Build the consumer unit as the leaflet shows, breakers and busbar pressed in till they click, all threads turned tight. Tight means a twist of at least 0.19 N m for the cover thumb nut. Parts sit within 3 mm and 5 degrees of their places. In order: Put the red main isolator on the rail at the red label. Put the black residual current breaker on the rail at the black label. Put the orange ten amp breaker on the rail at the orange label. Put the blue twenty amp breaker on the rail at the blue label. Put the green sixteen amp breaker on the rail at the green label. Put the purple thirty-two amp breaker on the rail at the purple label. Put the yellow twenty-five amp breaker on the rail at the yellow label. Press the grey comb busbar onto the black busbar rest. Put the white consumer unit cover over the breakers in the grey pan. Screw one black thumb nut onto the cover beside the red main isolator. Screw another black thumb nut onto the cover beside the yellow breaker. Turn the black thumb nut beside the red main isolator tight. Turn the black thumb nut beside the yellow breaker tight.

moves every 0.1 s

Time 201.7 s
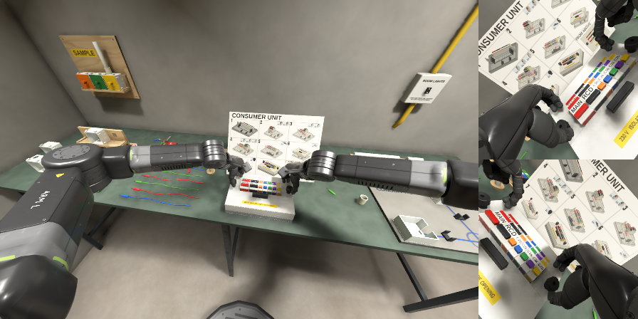C540 R547620352500600500485500599045t511514625i524574625m506574625r490540566l478540559e609547280 L494620361500600499454500411046t522486625i524426625m506426625r490460566l479461559e409560312 E510539

R486498505t506502500 L490499513t490500499
R489498510t506505500 L496499514t491495499
R495499513t505508499 L503498513t494492499
R501499513t503510499 L509498509t498492499
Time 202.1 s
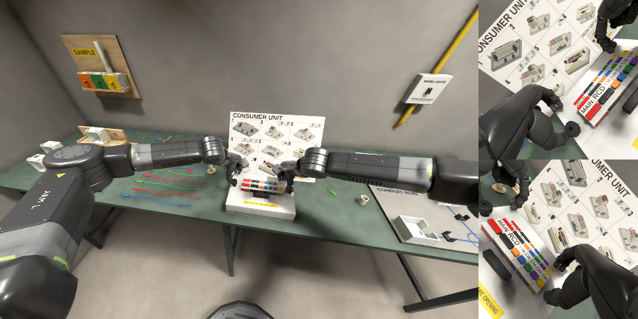C540 R544620355500600499485501599046t519513625i524574625m506574625r490540566l478540559e607547283 L494620365500600499454499411044t510484624i524426625m506426625r490460566l479461559e410560312 E510539

R508499511t500511499 L513498503t501493500
R513498507t496510499 L515498499501500500500t503494500
R516498503t494507499 L514498493t506495500
R518499499t491504500e509497492 L513499489t509497501
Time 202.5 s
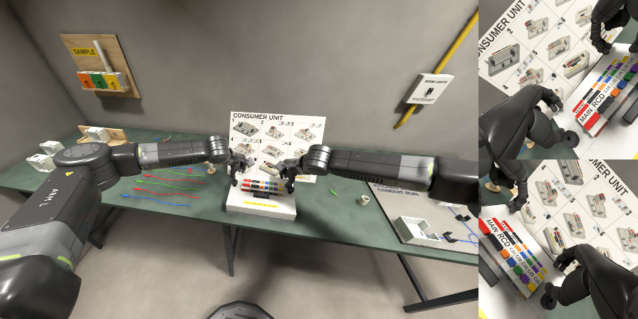C540 R547620357500600500485500599034t522525623i524574625m506574625r490540566l478540559e608548282 L498620366500600500454500411036t506477623i524426625m506426625r490460566l479461559e414561313 E510539

R516499493t490499500e509498492 L510499485t511500501
R512500488500500500500t491494501e509499492 L506500483t512506502
R505501485t494490501e507501494 L498501483t510511502
R499500486t498488502e504499496 L492500486t505512502e492499497
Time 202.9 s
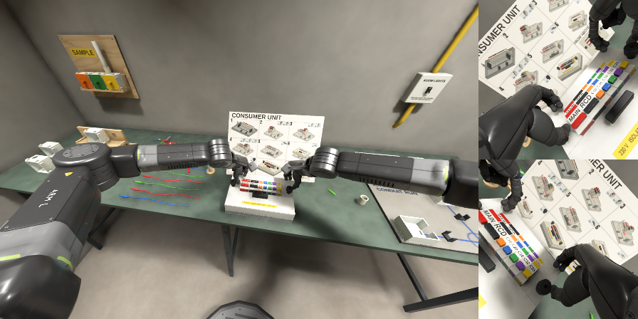C541 R550620353500600500485500599036t511524623i524574625m506574625r490540566l478540559e609546279 L498620360500600500454500411037t520477624i524426625m506426625r490460566l479461559e412560313 E510539

R493499489t500491501 L492496490t501509501
R489497493t502494501 L497491492t497504500
R487500496t504497500 L499489494t495500500
R487500498t505499500 L499486497t495498500
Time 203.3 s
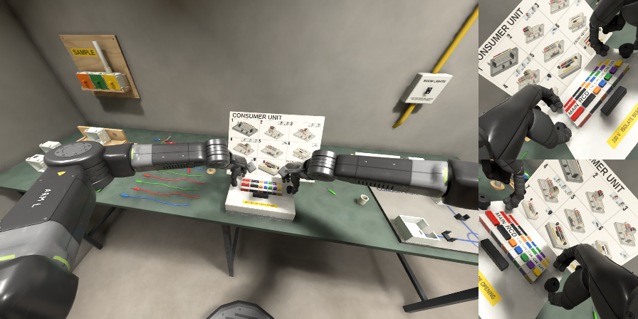C540 R547620351500600500485500599046t510513624i524574625m506574625r490540566l478540559e610547279 L498617358500600500454500411042t517482625i524426625m506426625r490460566l479461559e411559313 E510539

R496498493t506502500 L491488497
R505497486t507505500 L483494495
R509497487t504506500 L484500496
Rt500504500 L493505497
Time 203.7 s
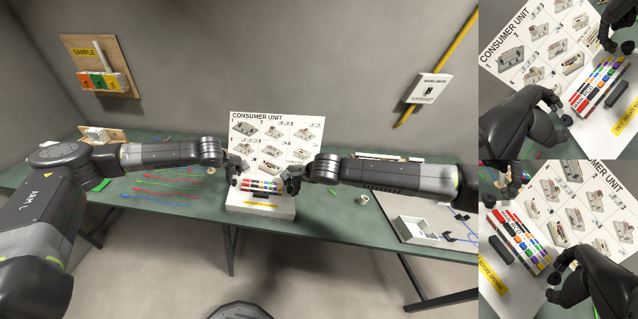C540 R548619348500600500485500599041t516518624i524574625m506574625r490540566l478540559e612547278 L493615357500600500454500411040t515481625i524426625m506426625r490460566l479461559e406558311 E510539

R501499498 L499511499
L500514500
L500510499
hold
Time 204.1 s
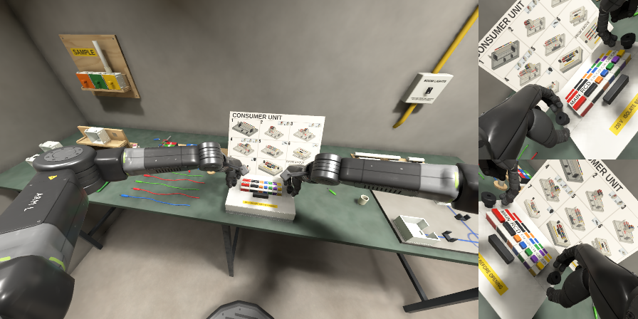C540 R548620347500600500485500599040t515519624i524574625m506574625r490540566l478540559e612547277 L493620357500600500454500411040t515481625i524426625m506426625r490460566l479461559e406561310 E510539

hold
hold
hold
R499500506 L504500506
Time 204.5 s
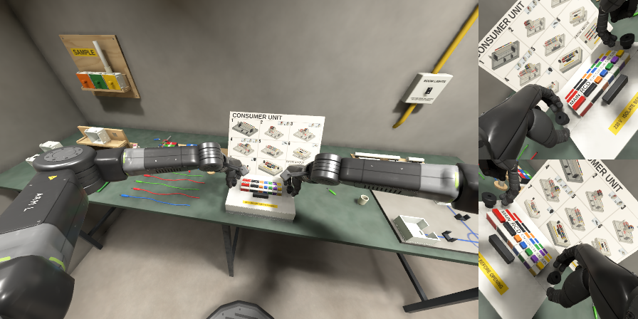C540 R548620348500600500485500599040t515519624i524574625m506574625r490540566l478540559e612547277 L493620357500600500454500411040t515481625i524426625m506426625r490460566l479461559e406561310 E510539

R497501513501500500500 L507501513
R493501512 L503501514e508497504
R490500507 L497500512
R489500507 L494499512t500494499
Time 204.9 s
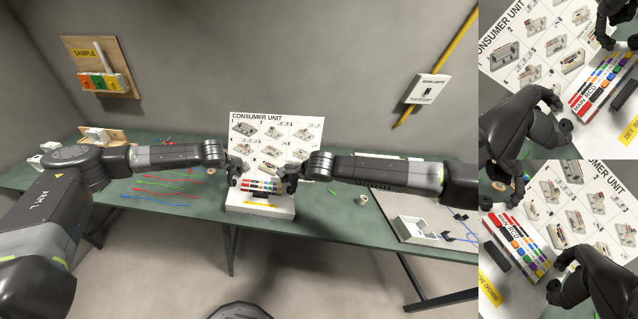C540 R546620352500600500485500599046t514513625i524574625m506574625r490540566l478540559e609548281 L494620361500600500454500411047t516488625i524426625m506426625r490460566l479461559e409560312 E510539

R490500510t502508500 L497500514t499491499
R495499513t502510499 L502499513t499488499
R500499514t503514499 L508499511t501486499
R507499513t502518499e497496502 L513499505t503486499
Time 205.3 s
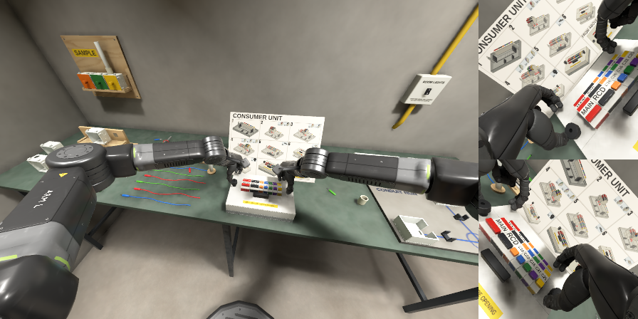C540 R544621355500600500485500599054t515506625i524574625m506574625r490540566l478540559e607548283 L494620366500600500454500411046t510486624i524426625m506426625r490460566l479461559e411561313 E510539

R511498512t501523498e500498500 L516499501t506486499
R510495513t499527498e500498500 L517498495t509488499
R507492514t495531497e497497502 L517499491t512488499
R506485513t492535496 L514498488t517490499
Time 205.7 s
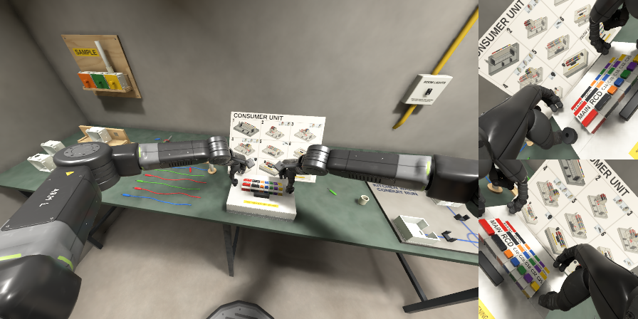C540 R546620358500600500485500599048t524512625i524574625m506574625r490540566l478540559e607548284 L498621366499600500454500411037t501478622i524426625m506426625r490460566l479461559e415561315 E510539

R506481507t491538495 L512499486t521492500
R508490478t493512497 L507499483t523494500
R508493455t499489502 L503498482t526496501
R507499459t500483504 L500498483t528499501
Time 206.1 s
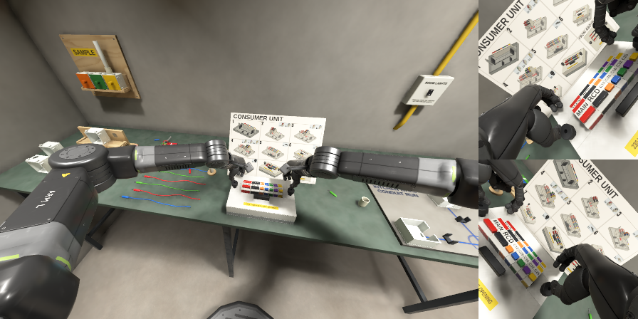C541 R548617351500600500485500599026t514534621i524574625m506574625r490540566l478540559e612545277 L497621362499600500453500412029t503470621i524426625m506426625r490460566l479461559e413561311 E510539

R504504479t501486503 L498498486t529505502
R501510495 L498499483t529510502
R500513499 L499498478t527516503
R500509498 L502498477t524521503
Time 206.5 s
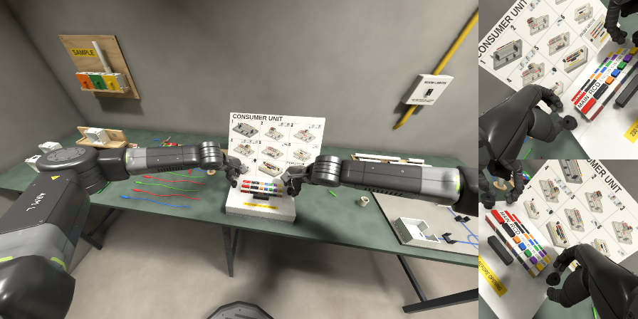C541 R549620347500600500485500599039t515520624i524574625m506574625r490540566l478540559e613548275 L492621360499600501454501411018t513458619i524426625m506426625r490460566l479461559e408561309 E510539

Lt523528504
Lt523532503
Lt509513500
Lt486499501
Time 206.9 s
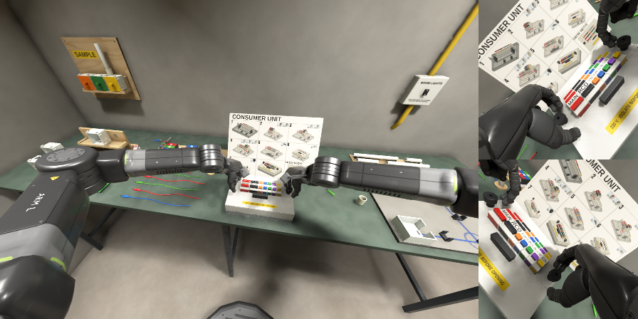C540 R548621348500600501485499599039t515520624i524574625m506574625r490540566l478540559e612549278 L493620357500600500454500411049t533490624i524426625m506426625r490460566l479461559e406561312 E510539

Lt482492501
hold
R498499500 L498500500t494496499
R499499501e497497503 L497499501t497498500
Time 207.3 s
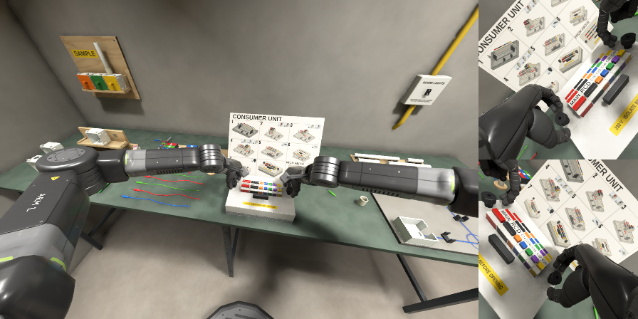C540 R548621348500600500485500599039t515520624i524574625m506574625r490540566l478540559e612549277 L493621357500600500454500411041t516481624i524426625m506426625r490460566l479461559e407561310 E510539

R499500502
L498499501
R499498500
hold
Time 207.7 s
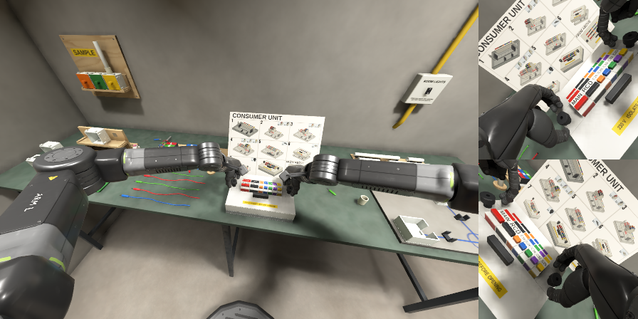C540 R548621348500600501485499599039t515520624i524574625m506574625r490540566l478540559e611547278 L492620358500600500454500411040t515481625i524426625m506426625r490460566l479461559e406561310 E510539

hold
R501498497500501500500t500504500i500496500m500497500 L502499496500501500500t500496500i500503500m500503500
R501497495500499500500i500499500m500499500 L503498495500499500500t500495500i500505500m500504500
R501497495500485500500t501508499i499497500m500497500r500500498l501500499 L502498495500485500500m500504500e510499505
R500498497499470500500t500502500i500497500m500497500r500501500l501500500 L501498497500470500500t500495499i500501500m500502500r500500499e518501509
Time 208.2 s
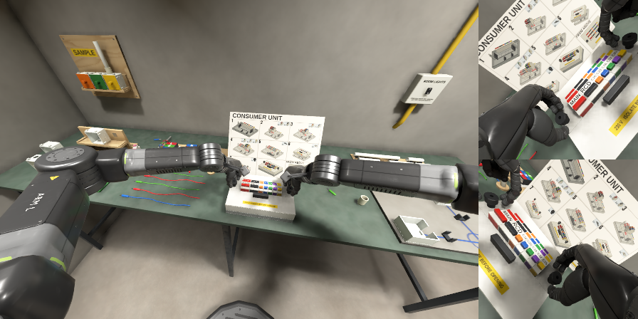C540 R548620347500600500479500598033t515524624i524572625m506572625r490540566l479540559e613546277 L493620357500600500459500409032t515477625i523430625m506429625r490460566l479461559e408561311 E510539

R501499499500464500500t500503499e504488495 L501499499500464500500t500499499m500500501r500500499e515501508
R501499500500465500500t500498500r500500501 L501499500500465500500i500501500m500501500r499500500
R500498500501467500500 L500499500500467501500t500501500m500501500r500500501
R499499499501467500500e506528497 L500500499500467501500
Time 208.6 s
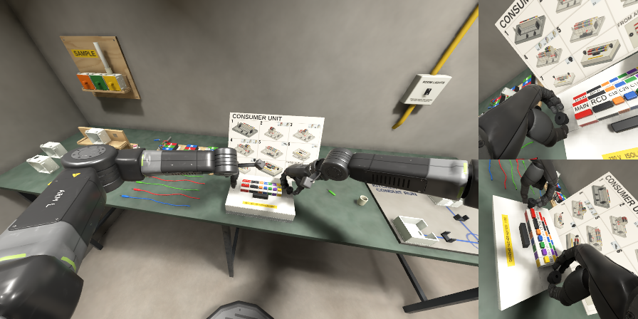C540 R548621348501600500442501581029t515526624i524569625m506570625r490540566l479540559e613544276 L493621357501600500500500400030t515475624i523430625m506430625r490460566l479461559e417563315 E510539

R499499498501467501500e506543497 L499499499501467501500
R500499498500474501500 L500499498501475500500
Re499519501 L500498499500487500500
hold
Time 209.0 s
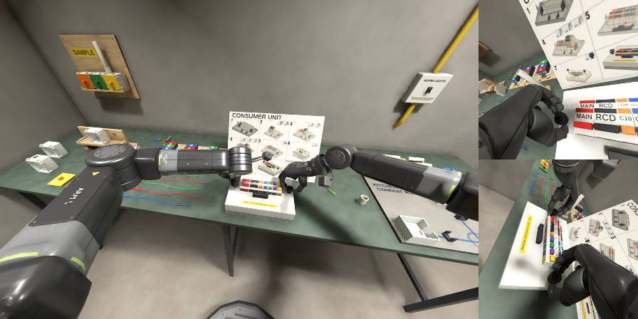C540 R548620347499600500416499554030t515524624i524569625m506570625r490540566l479540559e614556275 L493620356500600501537500407030t515475624i523431625m506431625r490460567l479461559e424564317 E510539

L498499499
hold
hold
hold
R500499498 L500499498
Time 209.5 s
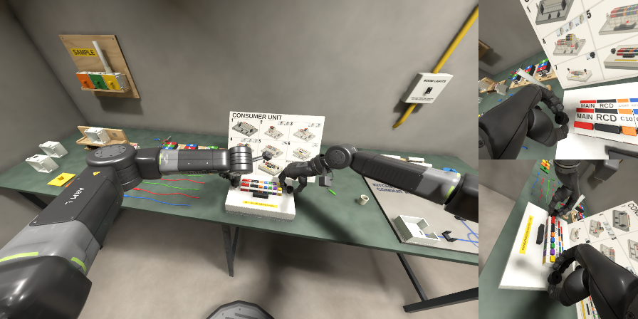C540 R548620347499600500415499553030t515524624i524569625m506570625r490540566l479540559e615556275 L493620356500600500538500408030t515475624i523431625m506431625r490460567l479461559e425564317 E510539

R501498496 L501498497
R502498495 L502498496
L501498497
hold
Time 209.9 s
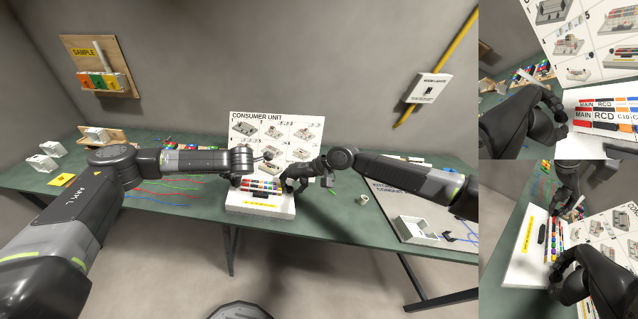C540 R548619346499600501415499553030t515524624i524569625m506570625r490540566l479540559e615556274 L493619356500600500538500408030t515475624i523431625m506430625r490460567l479461559e425564317 E510539

hold
R498500502t500503500i500496500 L498499501500501500500t500497500i500504500
R497500503500501499500t500504500i500495500 L496499503500502500500
R497500503500502499500i500495500 L496499503500503500500t500497500i500505500
R498499501500503500500t500503500i500495500 L498500501500503500500t500497500i500505500
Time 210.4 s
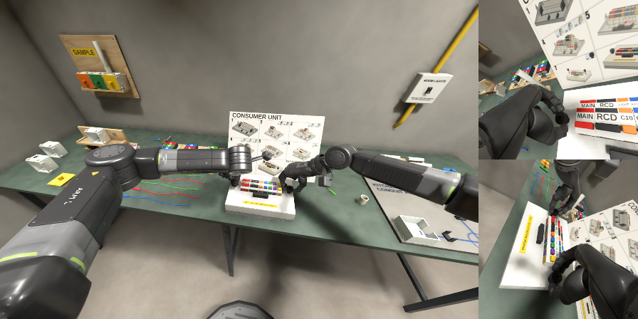C540 R548620347500600500416500554025t515527624i524565625m506570625r490540566l479540559e614556275 L493619356500600500537500407026t515473624i524434625m506431625r490460567l479461559e424564317 E510539

R499499500500505500500t500498500i500499500 L500499500501504500500t500501500i501500500m500501500
R500499499500508500500t500507498i499497499m500496499r500500499 L500499499501508500500t501491498i499503499m500505499r500500498l500500499
R500500499500518500500t501516496i498493498m500492498r500500497l500500497 L499499499500518500500t502482495i499507497m500509497r500500497l500500497e485494496
R500499499500528500500t502520494i498490497m500491497 L499499499500528500500t502477493i498510497m500510496r500500497
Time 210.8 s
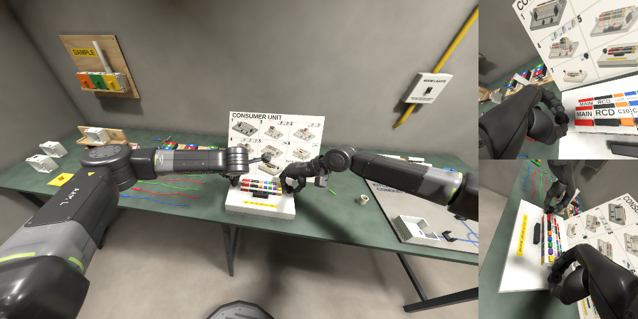C540 R548620347500600500420500561022t515529624i524563625m506567625r490540565l479540559e615554274 L493620357500600500528500404022t515472624i524437625m506434625r490460565l479461559e421563316 E510539

R499499499500534500500t502518494i498489496m500493497r500500497e501491499 L498499500500534500500i499510497r500500497l501500497
R499499500500537500500t504518494i498488495r500500497l501500498e501510499 L499499501500537500500t501479493i498512497m499508498r500500497
R500499501500540500500t506518494i498488496m500493497r500500497l501501498 L499499501500540500500i498512496r500500497l501499498
R501498501501544500500t509518494i498490497r500500497l500501498 L499499501500543500500i498512496r500500497l500500498e473492488
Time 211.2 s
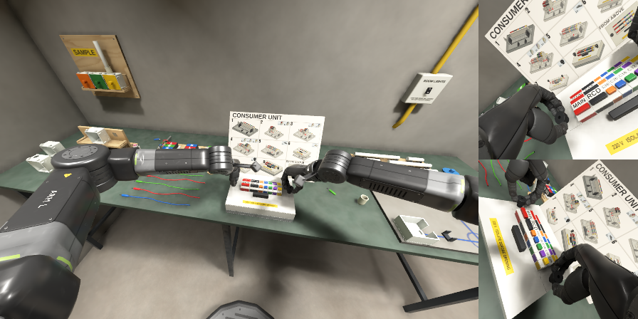C540 R548620347500600499461501592017t509532623i524561625m506565624r490540561l479540555e616555274 L493620357499600500476500403018t516470624i523437625m506437624r490460561l479460555e411561313 E510539

R502498501501547499500t511518494m499492497r500500497l500500498 L499499500500546499500t501478492m500506497r500500497l500500498
R502498502501539500500t512518494l500500498 L499499500500538499500
R502498501501527500500t514518494r500501498l500501498 L499499500500525499500t500479492r500499498l500499498
R503498501500518500500 L500499500500516500500e497491499
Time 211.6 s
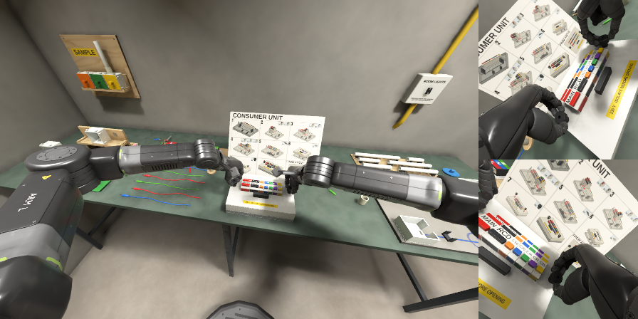C540 R548620348499600501507500600016t507531623i524561625m506564623r491540558l479540553e612557279 L493620357500600500435500424017t517469624i523437625m506437624r491460558l479460553e405559310 E510539

R500498500500514500500t515520493i497489496m500496498r499501499l500501499 L500499501500513500500
R500498500500513499500 L500498500500513500500t499479493r499499499l500499499
R500499499500496500500t517520493r500501499 L500499499500496500500
hold
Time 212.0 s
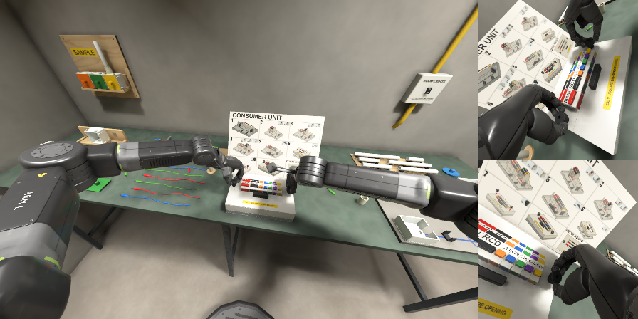C540 R548620348500600501522499598016t508531623i524562625m506563623r490541557l478542552e609558280 L493620357499600500424499435018t515470624i524437625m506437624r490459557l478459551e404557309 E510539

Lr500499499
Rt517520493i497487495m500497499r499501499l500500499
R499499500
Rt509512497i498493498m500498500r500501500
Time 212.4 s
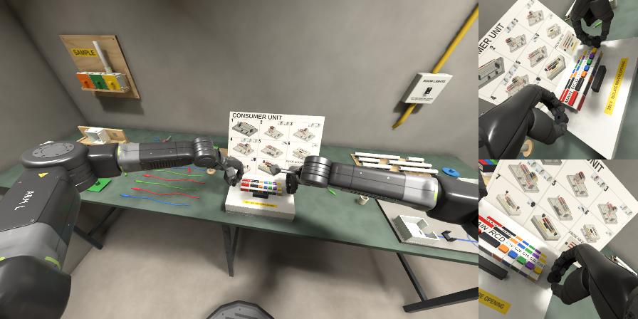C540 R548620348499600501516499599017t511531623i524563625m506563623r490542556l478542551e610558279 L493620357499600500428499430018t514470624i524438625m506437624r490458556l478458551e404557310 E510539

Rt500501500i500499500m500499500r501500501l500500501 L500499501500501500500
Rt496500499i500501500m500500499r501499501 L500499502500502500500
Rt497499499i500502500m500501499r500499500 L500499502500504500500
Ri500503500m500502500 L499499501500511500500
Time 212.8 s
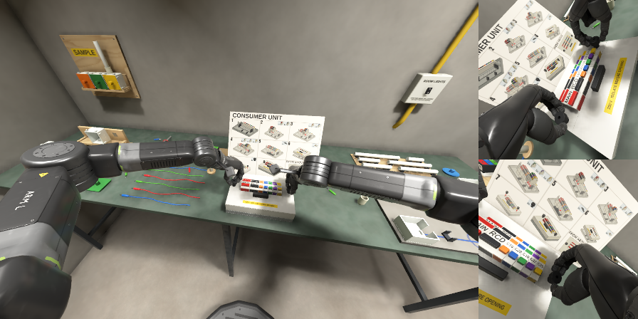C540 R548620348499600501516499599021t511528623i524564625m506564623r491542557l478542552e610558280 L493620357499600499427499432018t514470624i524438625m506437624r490458556l478458551e404557310 E510539

Rt500499500i500503500m500503500 L499499501500524500500
Rt500498500i500503500m500503500 L499499501500534500500
Rt500498500m500501500 L500499501500539500500
Rt500498500i500502500m500499500 L500499500500534499500
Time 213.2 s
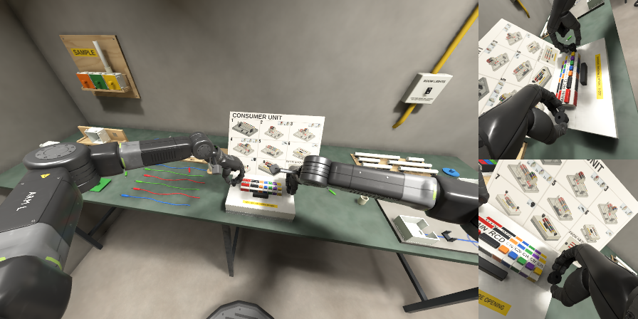C540 R548620348499600501516499599026t510526623i524568625m506567623r490542557l478542552e610558280 L493620357499600499406498465017t515470624i524438625m506437624r490458556l478458551e405559310 E510539

Rt502498501i500502500m500501502r500498503l500500502 L500498500501521498500
Rt503498501m500502502r500499506l501498505
Rt504499501i499501500m501503502r500500505l501499503
Rr500500503l501498505 L501499500500500500500
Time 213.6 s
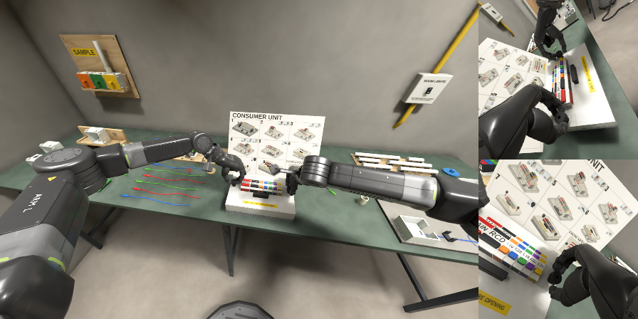C540 R548620348499600501516500599030t513524624i524570625m506568625r490540562l478540556e610558279 L493620357500600500402500482017t516470624i524437625m506437624r490458556l478458551e406561310 E510539

R500497499r500500502 Lt500483494i499509497m500505498r500499500
R500488499m500501500r500500502 Lt500493498i500504499m500502499
R501475499r500500502 L501499500500499500500t500501500i500499500m500499500r500501500
R504464497501500501500r500500502l500500501e507481494 Lr500501500
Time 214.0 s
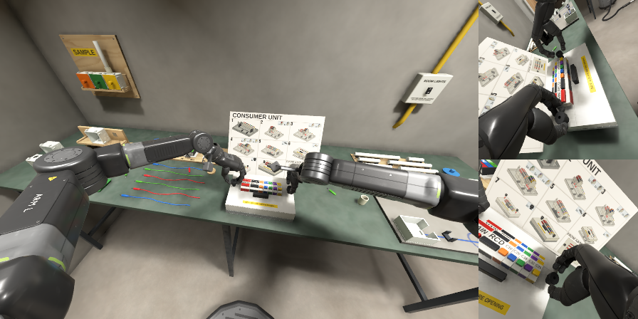C540 R548617347499600501516499599031t514524624i523570625m507569625r490540564l479539559e611556279 L493620357500600500402500482019t516471624i524437625m506437624r490457556l478458551e406561310 E510539

R510459494501500502500e512479488 L500499500500499500500t499501500i499498500m500498500
R524461488503500506500e524485473 L500499499500498500500t499501500i500498500m500497500
R539465482504500510500e537491454 Lt499502500i500497500
R551471477505500513500 L501499498500497501500m500499500
